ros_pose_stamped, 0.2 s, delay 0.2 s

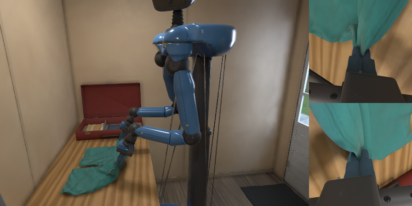R 395 -219 133, 47 0 -88, 88 0 47, 5. L 397 103 134, 47 0 -88, -88 0 -47, 5. Base. Camera 297 1166 785, -11 -96 -27, -99 12 -2
right_pose: {position: {x: 0.3949, y: -0.2193, z: 0.1331}, orientation: {x: 0.686, y: 0.686, z: 0.169, w: 0.171}}
right_gripper: {position: 0.0051}
left_pose: {position: {x: 0.3968, y: 0.1028, z: 0.1343}, orientation: {x: -0.687, y: 0.685, z: -0.171, w: 0.172}}
left_gripper: {position: 0.0047}
base: {forward: 0.0000, left: 0.0000, turn_left: 0.000}

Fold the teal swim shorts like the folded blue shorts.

right_pose: {position: {x: 0.3497, y: -0.2199, z: 0.0927}, orientation: {x: 0.691, y: 0.688, z: 0.154, w: 0.161}}
right_gripper: {position: 0.0000}
left_pose: {position: {x: 0.3510, y: 0.1037, z: 0.0925}, orientation: {x: -0.690, y: 0.689, z: -0.153, w: 0.157}}
left_gripper: {position: 0.0000}
